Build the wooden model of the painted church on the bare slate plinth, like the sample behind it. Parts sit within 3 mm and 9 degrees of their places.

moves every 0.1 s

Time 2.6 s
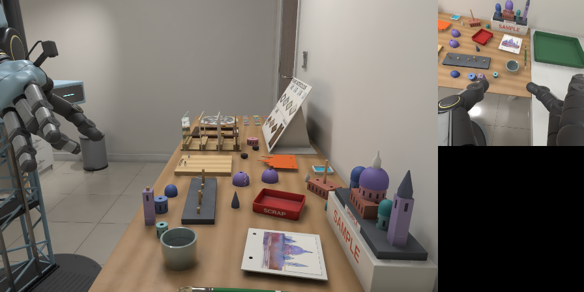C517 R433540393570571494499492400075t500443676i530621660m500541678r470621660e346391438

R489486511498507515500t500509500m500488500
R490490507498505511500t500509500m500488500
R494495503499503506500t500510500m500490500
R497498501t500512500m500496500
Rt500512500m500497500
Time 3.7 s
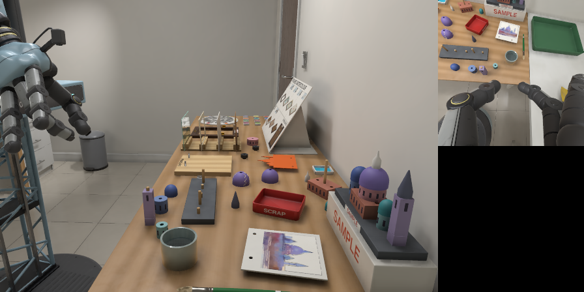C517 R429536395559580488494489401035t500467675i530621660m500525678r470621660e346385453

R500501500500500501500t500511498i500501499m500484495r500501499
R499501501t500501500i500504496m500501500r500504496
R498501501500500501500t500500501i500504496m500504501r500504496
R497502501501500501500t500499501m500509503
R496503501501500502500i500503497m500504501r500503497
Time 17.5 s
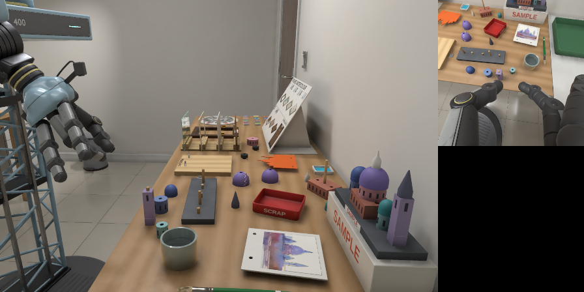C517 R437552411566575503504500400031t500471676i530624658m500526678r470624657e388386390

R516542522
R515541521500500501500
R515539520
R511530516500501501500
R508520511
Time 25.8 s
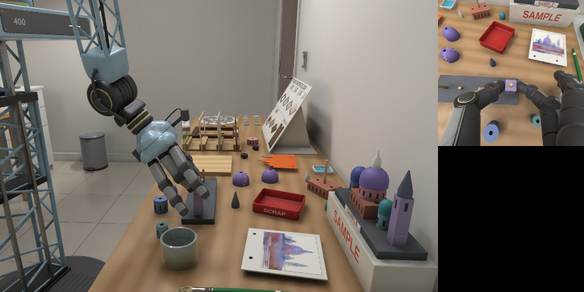C517 R484578427564577498498499400020t500476676i530594676m500520678r470595677e429411403

hold
Rt500495500i500502499m500505500r500502499
Rt500495500i500515492m500506500r500515491
Rt500497500i500520489r500517491
Ri500517490r500516490
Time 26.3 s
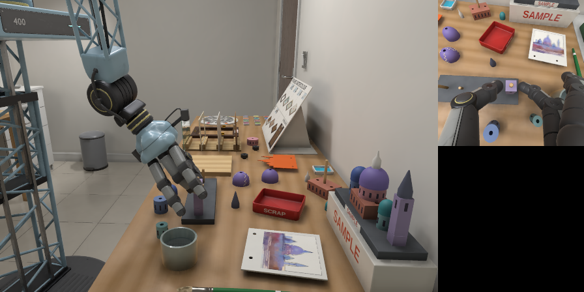C517 R484578427564577498498499400031t500472676i530610668m500526678r470609669e429411403

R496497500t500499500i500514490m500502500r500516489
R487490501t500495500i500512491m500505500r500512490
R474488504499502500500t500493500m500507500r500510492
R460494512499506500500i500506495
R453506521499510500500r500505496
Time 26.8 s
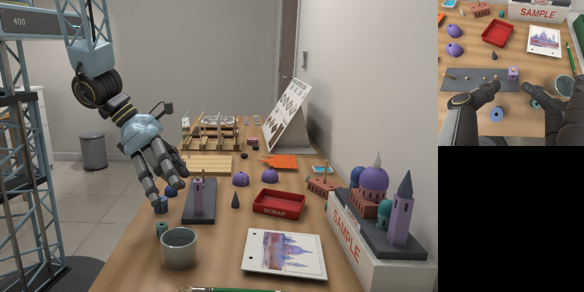C517 R472574430564577494493498400043t500466676i530624658m500533678r470622660e427408403

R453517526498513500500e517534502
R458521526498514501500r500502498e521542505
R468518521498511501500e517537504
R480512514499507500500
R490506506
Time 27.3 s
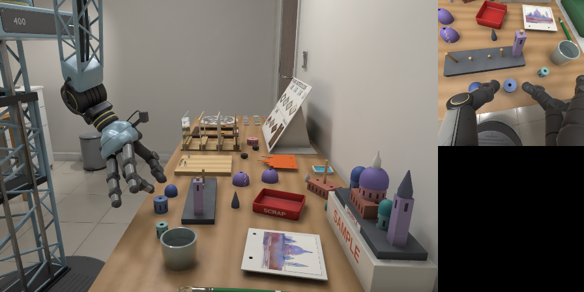C517 R456582439562576481476495403045t500465676i530625657m500533678r470624657e434424404

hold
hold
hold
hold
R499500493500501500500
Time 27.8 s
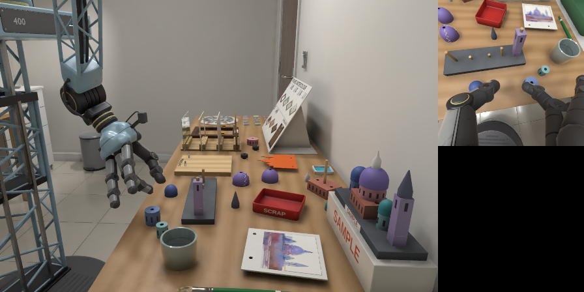C517 R455582439562576481475495403045t500465676i530625657m500533678r470624657e434426403

R498500485
R496500474500502500500
R494500469500502500500
R495500472500502500500
R496499480
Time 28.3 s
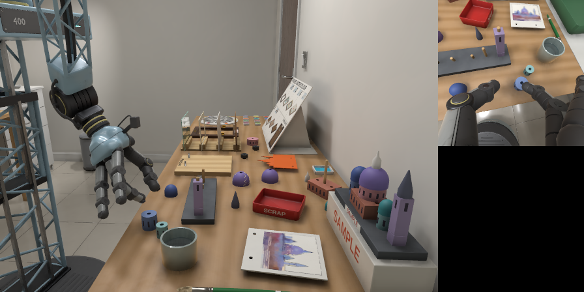C517 R453582426561576479472495404045t500465676i530625657m500533678r470624657e428423398

R498499490500501500500
hold
hold
hold
hold
R499500495
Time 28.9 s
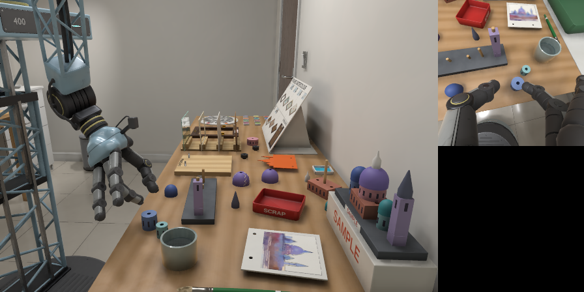C517 R453582425561576478472495404045t500465676i530625657m500533678r470624657e426422397

R498500489500499500500
R497500486
R497500487500499500500
R498500492
hold
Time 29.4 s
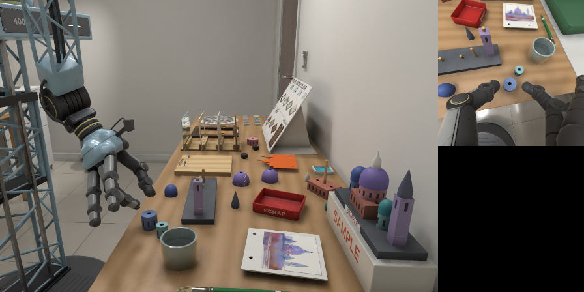C517 R452582419561576479473495404045t500465676i530625657m500533678r470624657e423420394

hold
hold
R502508500
R504515499e506515501
R506522498e507520500
R507523498e506523500
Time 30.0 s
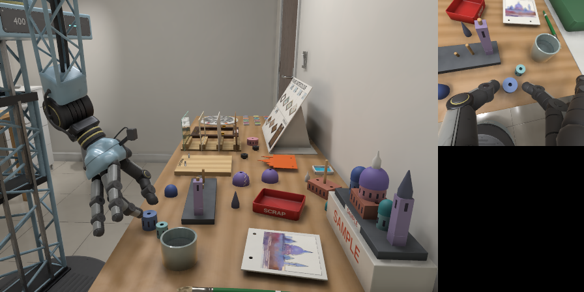C517 R454587419561576479473495404045t500465676i530625657m500533678r470624657e424425395

R505520499e504519499
R504514499e503514500
R503507499e501508500
R501503500e501502500
Re501501501
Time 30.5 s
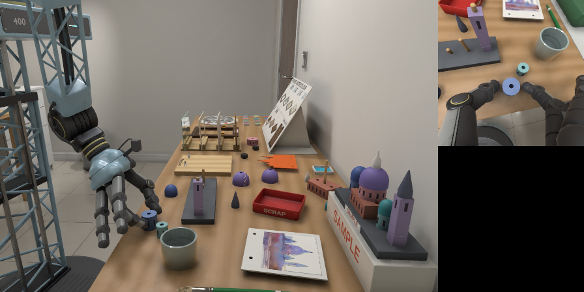C517 R456594419561576479473495404045t500465676i530625657m500533678r470624657e425432394

hold
hold
Rt500504500m500496500
Rt500506500m500494500
hold
Rt500506500m500494500
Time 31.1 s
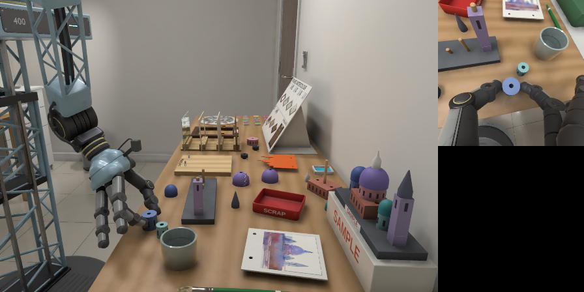C517 R455594419561576479473495404035t500470676i530625657m500528678r470624657e426432394

Rt500502499m500498499
Rt500504499i500497503m500493498r500497502
Rt500507498i500493506m500490497r500493506
Ri500493506r500493506
R500494501i500492506m500492498r500492506
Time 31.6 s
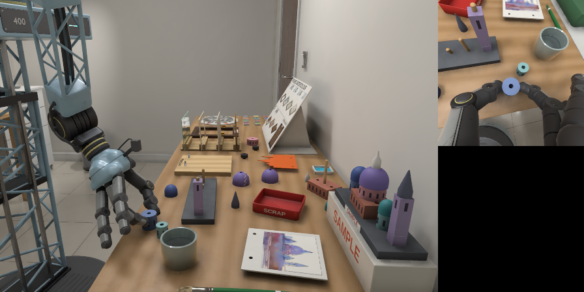C517 R455594419561576479473495404029t500472676i530619661m500525678r470619662e426432394

R501484504i500492506r500492506
R505478515i500492506r500492506
R512478532500501500500i500492505r500492505
R517484547500502500500i500492505r500492505
R520487554500503500500i500492505r500492505
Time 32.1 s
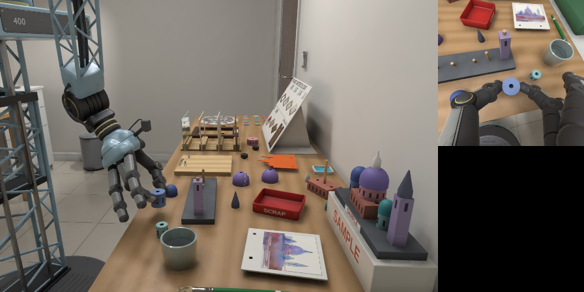C517 R460584432561576478471495404029t500473676i530607670m500525678r470606671e431425401

R519491555500503500500i500492505r500492505
R519491555500503500500i500492504r500493504e534505536
R520491554500503499500e534505539
R520491555500503499500e531506538
R519491554500503500500i500496502r500498500
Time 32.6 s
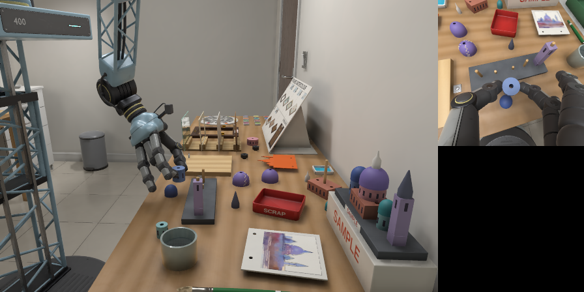C517 R470580460560576475466496406029t500473676i530598675m500525678r470598675e448427419

R518491553
R516492547500502500500i500497501r500498501
R512495536r500498501
R508497522
hold
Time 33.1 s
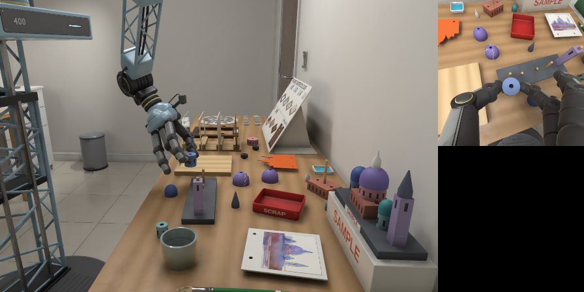C517 R476577478559576473463495407029t500473676i530594676m500525678r470595676e457429434

R501499502
hold
hold
R508500496
R517500493
R521500490501500500500
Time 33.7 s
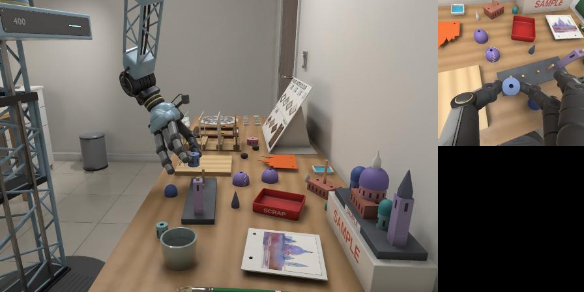C517 R479577477559576473464495407029t500473676i530594676m500525678r470595676e457428434

R519500492
R514500494
R509501497
R504502498
R501504499
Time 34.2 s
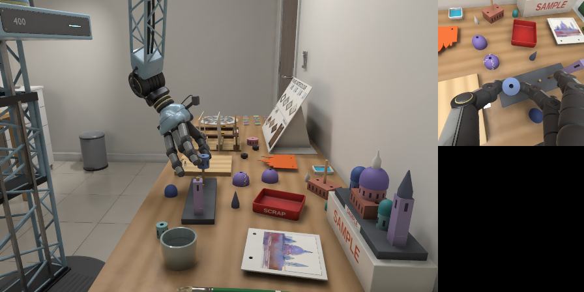C517 R485577474559577474464496407029t500473676i530594676m500525678r470595676e456425432

R499505500
R499506500
R500504500
hold
hold
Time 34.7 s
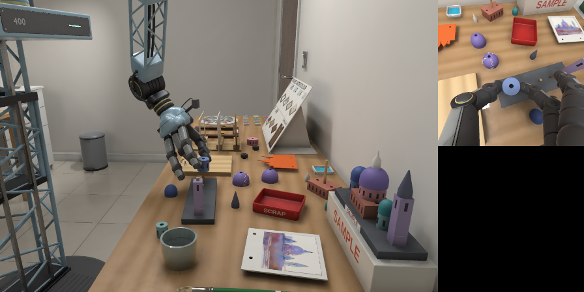C517 R485580474559577474464496407029t500473676i530594676m500525678r470595676e456428432

R500500501
hold
hold
R500509500
R500518500
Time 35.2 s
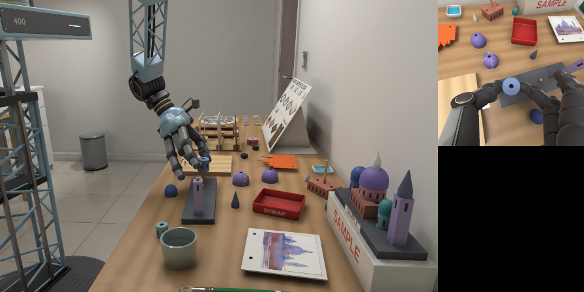C517 R485580474559576474464496407029t500473676i530594676m500525678r470595676e456429432

R500523500
R500520500
R500515500
R500510500
R500505500
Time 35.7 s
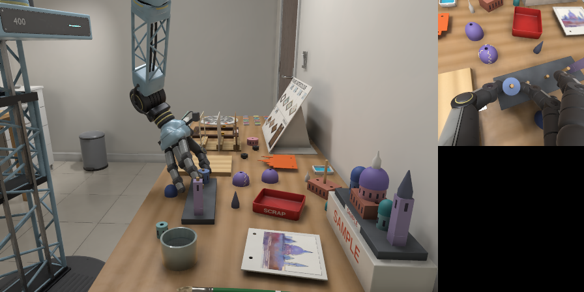C517 R485590474559576474464496407029t500473675i530594676m500525678r470595676e458438433

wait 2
Rt500502499m500496499
R500500500t500501500m500499500
Rt500499500m500501500
Rt500499500
Rt500499500m500501500
Rt500498500m500501500
Rt500494500i500502499m500505500r500502499
R500499500t500493500i500515492m500506500r500515492
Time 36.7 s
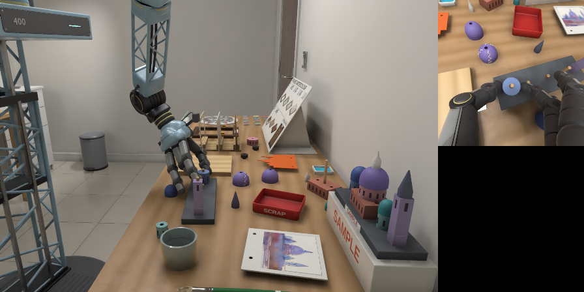C517 R485590474559577474464496407037t500469676i530595676m500530678r470596676e458438433

Ri500520489r500517491
Ri500517490r500516490
R499499500i500514490r500515489
R495493502t500499500i500512491m500501500r500513490
R488486504500500501500t500499500r500510492
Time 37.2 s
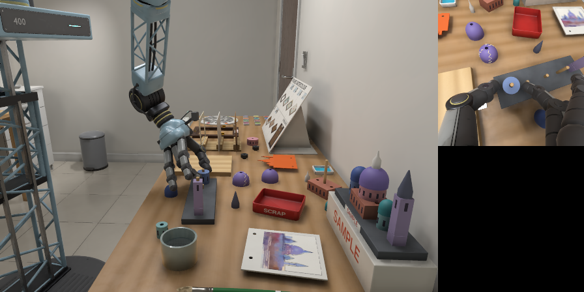C517 R484588475559577474464496407046t500465676i530621660m500534678r470621660e458437433

R478478504i500506495
R470477499501498501500r500502498
R464486488502496503500
R463499478503494504500r500501499
R464508473504494505500
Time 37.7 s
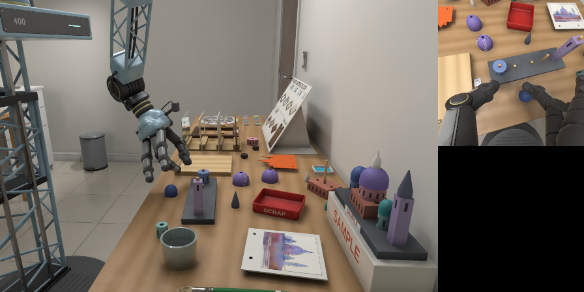C517 R468582470557580480469497405046t500464676i530624657m500534678r470624657e453429426

R467510473504494504500
R475508479503495503500
R483506487502497502500
R492503494501499502500
hold
